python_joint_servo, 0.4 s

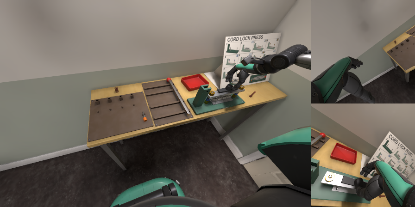R joints 62 108 -66 110 78 -42 31, 435 -534 130, 1 0 -100, 95 -30 1, 40, tips 15 19 124, 24 74 125, 6 75 126, -10 40 65, -22 39 59. L joints 94 101 -41 129 101 -92 32, 351 349 370, 0 0 -100, -100 0 0, 96, tips 15 12 123, 21 -106 124, 4 -106 125, -13 -107 122, -28 -104 102. Torso joints 221. Base. Head -18 42. Camera 144 -26 479, 60 -23 -77, -31 -95 5
right.servo_j([1.091, 1.887, -1.151, 1.919, 1.360, -0.738, 0.537])
right.gripper.move(0.040)
right.move_thumb(0.015, 0.019, 0.124)
right.move_index(0.024, 0.074, 0.125)
right.move_middle(0.006, 0.075, 0.126)
right.move_ring(-0.010, 0.040, 0.065)
right.move_little(-0.022, 0.039, 0.059)
left.servo_j([1.637, 1.757, -0.708, 2.250, 1.757, -1.598, 0.553])
left.gripper.move(0.096)
left.move_thumb(0.015, 0.012, 0.123)
left.move_index(0.021, -0.106, 0.124)
left.move_middle(0.004, -0.106, 0.125)
left.move_ring(-0.013, -0.107, 0.122)
left.move_little(-0.028, -0.104, 0.102)
torso.move(0.221)
base.move(0.000, 0.000, 0.000)
head.move(-0.315, 0.734)

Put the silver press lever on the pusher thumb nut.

right.servo_j([1.096, 1.890, -1.137, 1.919, 1.376, -0.754, 0.524])
right.move_middle(0.006, 0.075, 0.125)
right.move_ring(-0.010, 0.040, 0.066)
right.move_little(-0.021, 0.039, 0.059)
left.servo_j([1.637, 1.758, -0.708, 2.250, 1.758, -1.598, 0.552])
